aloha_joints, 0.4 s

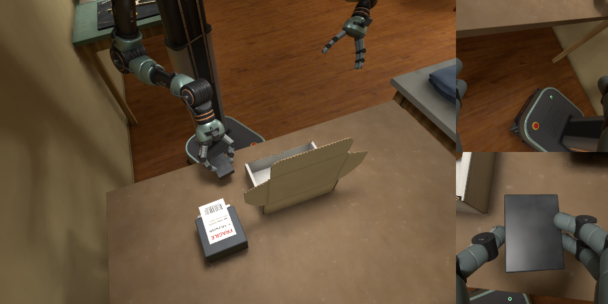R joints -22 13 117 -4 -66 117, 411 -334 81, 49 -21 -84, -32 -95 5, 46, tips 0 -32 145, 12 29 146, -12 33 147. L joints 2 36 82 90 -81 31, 461 287 139, 18 -79 -59, -78 -48 41, 126, tips 0 75 145, 12 -74 147, -12 -74 147. Torso joints 817. Base. Camera 786 -584 763, -46 35 -81, 71 69 -10
[0.034, 0.631, 1.428, 1.572, -1.413, 0.544, 1.00, 0.000, 0.075, 0.145, 0.012, -0.074, 0.147, -0.012, -0.074, 0.147, -0.391, 0.232, 2.042, -0.077, -1.150, 2.041, 0.36, 0.000, -0.032, 0.145, 0.012, 0.029, 0.146, -0.012, 0.033, 0.147, 0.817, 0.000, 0.000, 0.000]

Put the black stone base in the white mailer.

[0.036, 0.629, 1.425, 1.571, -1.414, 0.543, 1.00, 0.000, 0.075, 0.145, 0.012, -0.074, 0.147, -0.012, -0.074, 0.147, -0.250, 0.107, 2.147, -0.021, -1.344, 1.701, 0.24, 0.000, -0.001, 0.133, 0.012, 0.008, 0.140, -0.012, 0.005, 0.138, 0.817, 0.000, 0.000, 0.000]
